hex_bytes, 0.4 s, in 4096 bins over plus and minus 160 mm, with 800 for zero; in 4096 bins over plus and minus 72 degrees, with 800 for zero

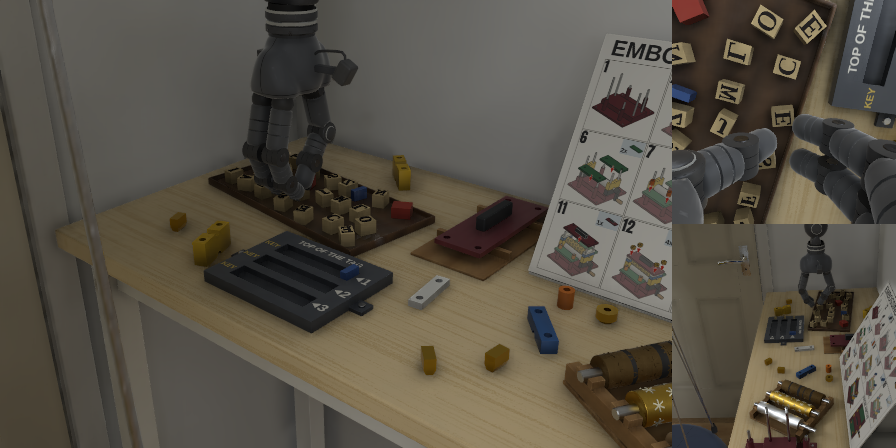R -58 362 899, -2 100 -3, -60 -3 -80, 11, tips 0 -17 177, 15 16 178, -15 16 178. Base. Camera 423, -1 43 90, 100 2 0

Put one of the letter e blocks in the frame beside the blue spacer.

8297F98CF800800800ECE800800800800800800800800800800800800
